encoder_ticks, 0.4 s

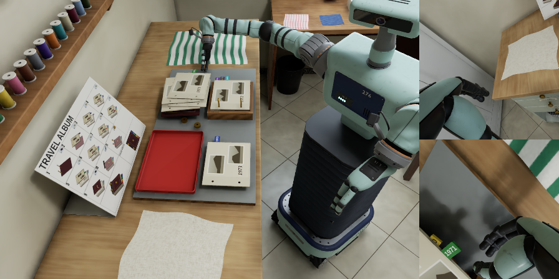R joints -19 75 40 59 -102 117 -128, 313 -651 970, 66 73 -17, -11 -13 -99, 17, tips 13 25 104, 20 54 105, 5 54 105. L joints 103 83 -56 107 123 -109 85, 497 258 1206, 0 0 -100, -100 0 0, 81, tips 13 10 103, 18 -89 104, 3 -90 105. Torso joints 224. Base. Camera 903 391 1798, -32 -58 -75, -82 56 -8
1830,2902,2498,2721,888,3375,589,17,13,25,104,20,54,105,5,54,105,3225,2995,1411,3270,3447,812,3011,81,13,10,103,18,-89,104,3,-90,105,224,0,0,2048

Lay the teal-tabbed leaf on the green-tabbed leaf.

1657,2729,2671,3056,880,3343,726,17,13,25,104,20,54,105,5,53,105,3226,2993,1410,3267,3448,810,3012,81,13,10,103,18,-89,104,3,-90,105,223,0,0,2048
